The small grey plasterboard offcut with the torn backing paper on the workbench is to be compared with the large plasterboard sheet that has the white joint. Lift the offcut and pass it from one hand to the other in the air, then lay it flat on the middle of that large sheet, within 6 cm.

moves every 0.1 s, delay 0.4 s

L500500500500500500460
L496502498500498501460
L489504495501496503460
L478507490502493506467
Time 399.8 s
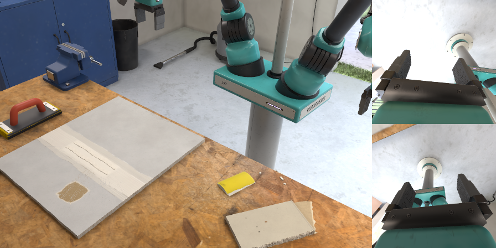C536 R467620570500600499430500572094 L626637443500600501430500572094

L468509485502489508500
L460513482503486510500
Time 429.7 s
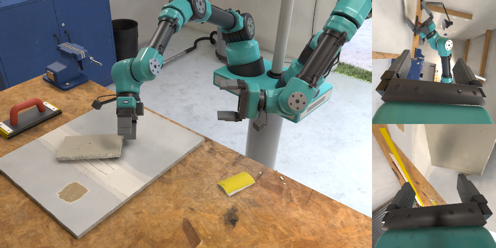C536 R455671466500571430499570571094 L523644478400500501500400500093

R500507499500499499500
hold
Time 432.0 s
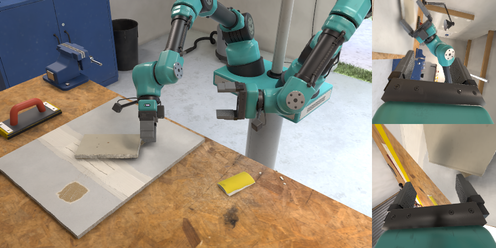C536 R470668466501570429499571570084 L520645478400504501496400500070

R445502507493505501500 L449520499500500485500
R445501507493506501495 L449520499499500485500
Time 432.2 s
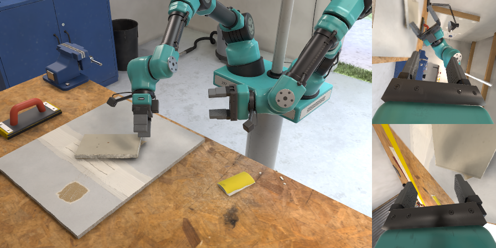C536 R461666467498568427502574568079 L510649477401512502488401500059

R445502507493506500500 L449520498499500484500
R447501507493506500495 L450519498500500485500
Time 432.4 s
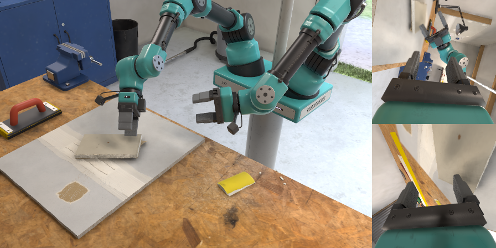C536 R450666468495564423504577564074 L500653477403523502477403500059

R458502506495505501500 L453518498500499486500
R470501505496503501495 L457516499499499487500
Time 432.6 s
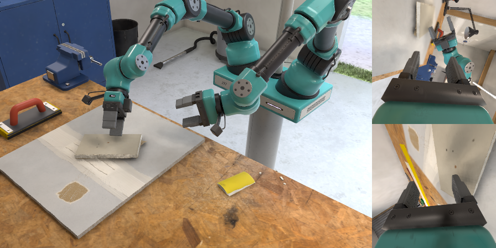C536 R437667470491560421506580560069 L489658477406534503466406501059

R484500503 L468511499499499490500
L480508499500499494500
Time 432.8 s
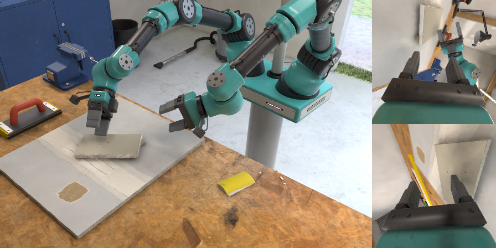C536 R426667472487556418509583555064 L478662477410544503456410502059

L492504499500500497500
hold
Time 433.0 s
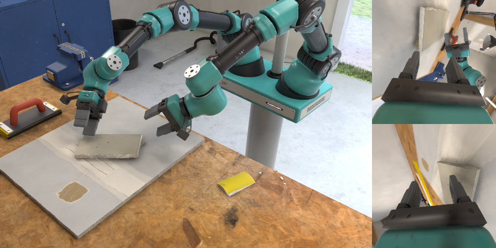C536 R419667473485553417510584553059 L468665477415552503448415502059

hold
R500500500500500500497
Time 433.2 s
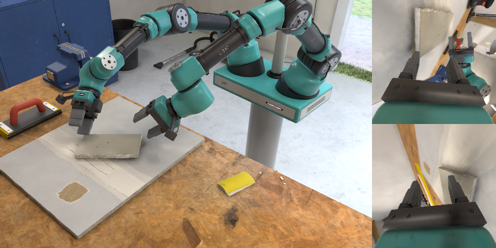C536 R417667473485553417510585552059 L464667476418557503443418502059

L499501501
R501502499500500497500 L496507502
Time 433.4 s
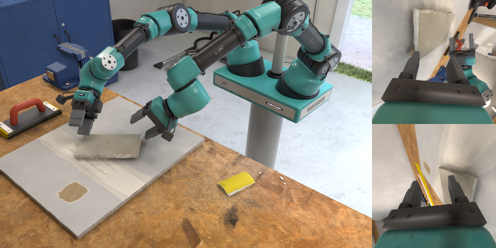C536 R417667473485553417510585552059 L463668476418557503443418502059

R503504499499500495500 L492513503
R505505499498500493500 L492515502
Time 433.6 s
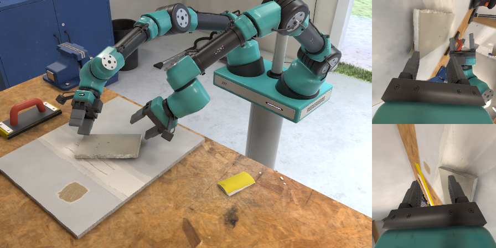C536 R417667473485553417510585552056 L463668476418557503443418502059

R506505499498500492500 L493515502
R505508499499500493500 L496514500
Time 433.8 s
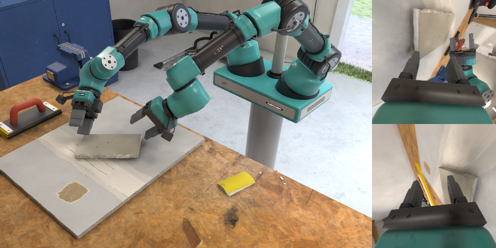C536 R418668473485553417511585552056 L462669477418557503443418502059

R503509499500500496500 L499511500
R501508499 L500507500
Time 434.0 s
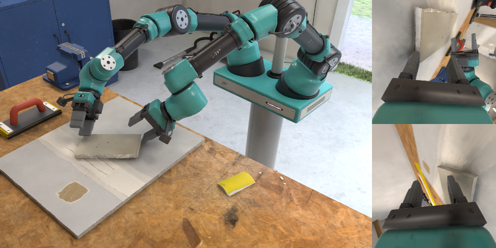C536 R419669473488553416515585551056 L460672477418557503443418502059

R499507500
R495505501
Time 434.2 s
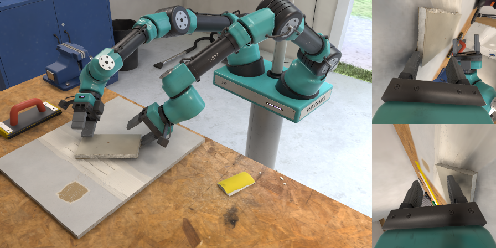C536 R420670472491552415520584550056 L459675478418557503443418502059

R490505501
R485505501
